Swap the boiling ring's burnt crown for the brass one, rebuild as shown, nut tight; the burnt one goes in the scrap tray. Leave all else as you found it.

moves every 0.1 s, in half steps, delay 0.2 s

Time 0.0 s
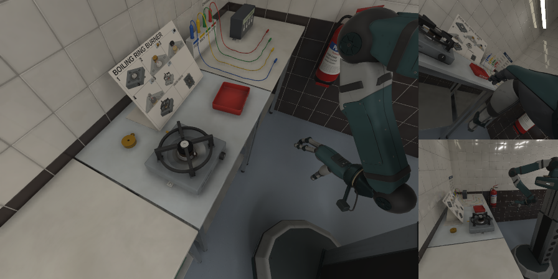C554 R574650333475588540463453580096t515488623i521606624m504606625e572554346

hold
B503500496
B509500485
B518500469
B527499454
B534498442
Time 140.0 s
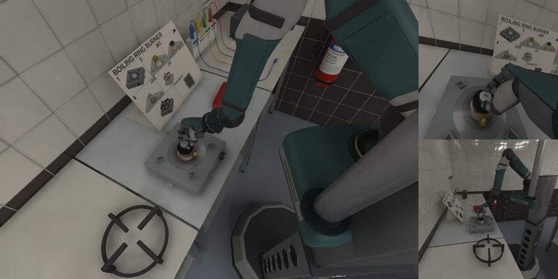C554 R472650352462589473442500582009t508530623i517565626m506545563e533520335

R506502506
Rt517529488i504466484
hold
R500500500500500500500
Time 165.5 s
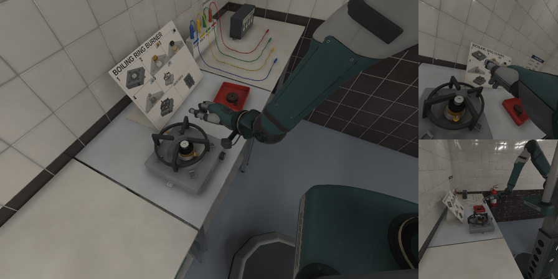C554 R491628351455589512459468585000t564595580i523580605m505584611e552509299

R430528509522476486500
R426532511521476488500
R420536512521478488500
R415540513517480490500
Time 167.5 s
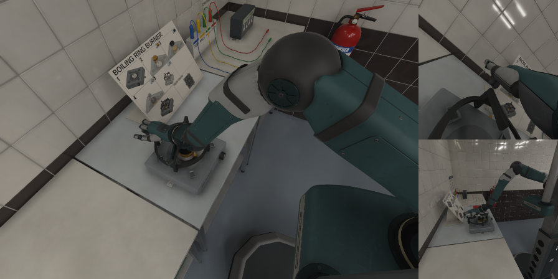C554 R445654359466591525426458553000t564595580i523580605m505584611e526544306

R500518500
hold
hold
hold
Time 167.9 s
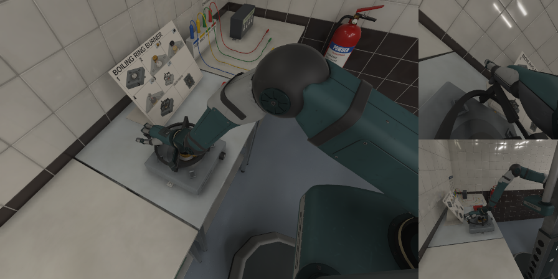C554 R445658359466591525426458553000t564595580i523580605m505584611e524548307

R504500498
R506500495
R509498491
R509498491
R509498491
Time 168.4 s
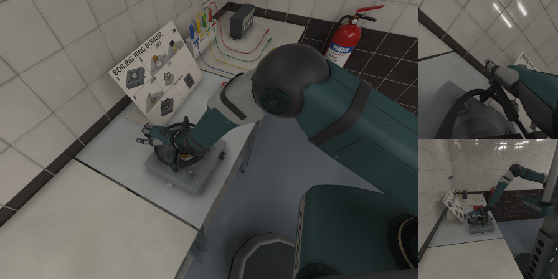C554 R446658358466591525426458553000t564595580i523580605m505584611e524547307

R507500490
R508500489
R511500488i500498499
R511500488m500496499
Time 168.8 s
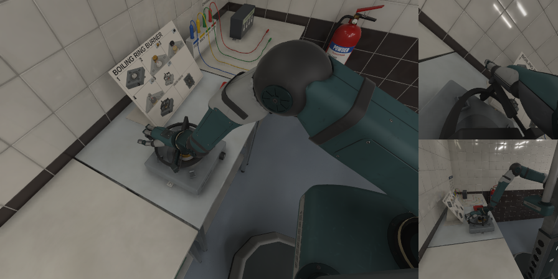C554 R447658357466591524426458553000t564595580i523582605m505586612e525546306

R512500487
R510500485502498501500i499498499m501493498
R510500485m502492497
R510500483i499499500m502490497
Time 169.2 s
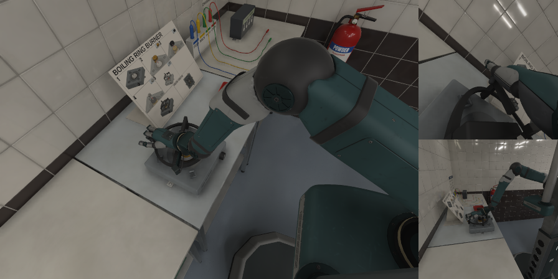C554 R448658355466591524426458553000t564595580i524581605m503589612e525545306

R511498481m502488496
R512498479m503485496
R500498497i499499500m503483495
Rm504481494
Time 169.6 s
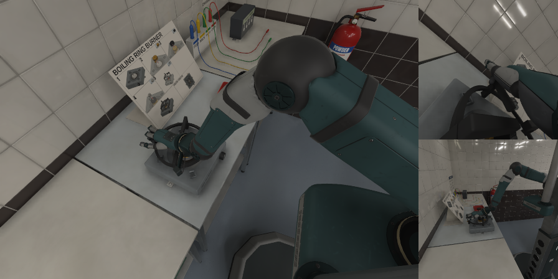C554 R449658354465591524426458552000t564595580i523580604m502593613e525544305

Rm504482494
Ri499501500m504483494
Rm504483494
Ri499502501m504483493
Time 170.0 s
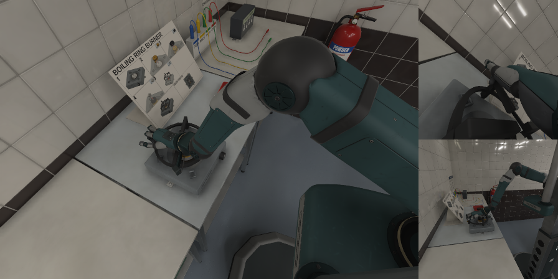C554 R448658355465591524426458553000t564595580i523579604m502588612e525545306

R500498493m504482493
R492496501i499503501
R485484507503498500500
R485458507i499506501m504485493
R488438506i498507502
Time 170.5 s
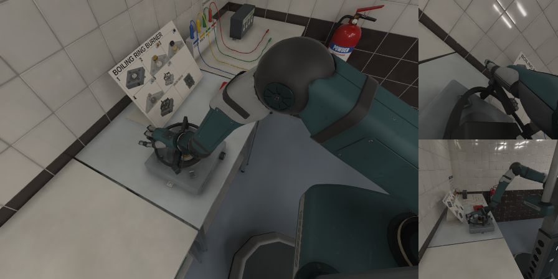C554 R448658356465591524426458553000t564595580i523576604m504584611e525545306

R494432505i498509502
R498450503502500501500i498510503m503493494
R500480503i500501500m500507503
Ri500498499m499511505
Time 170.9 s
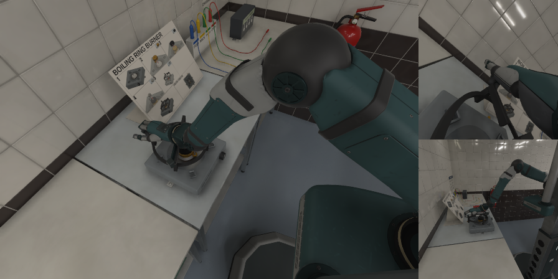C554 R445648357466591525426458552000t564595580i523581605m507572606e527539304

Ri500496499m499511505
Rm498507503
R502498501499502502500i500486493m498487491
R501498506497504505500m499486492
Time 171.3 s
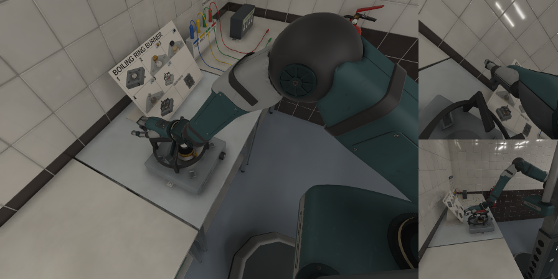C554 R445646358466591525426458552000t564595580i523582605m507580609e528537304

R501496508493508510500i500488492m500487491
R503494512490512515500i500492494m500494495
R506494516486514520500t500501500i500497498m500497498
R506494522485516521500t498501500i500497497m500496497
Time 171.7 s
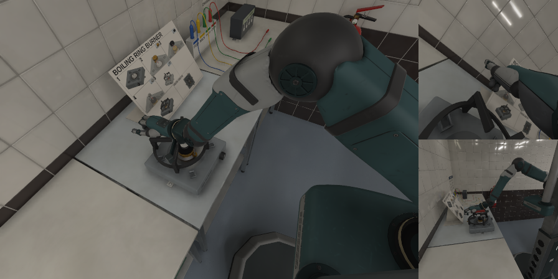C554 R445645359463590523429456555000t564595580i523568598m505569602e528538304

R506494522484518523500t497502499i500496496m500496496
R506492522483518524500t495503499i500495495m500495495
R506494522484516523500t502499500i500498498m500499499
R505494521485514521500
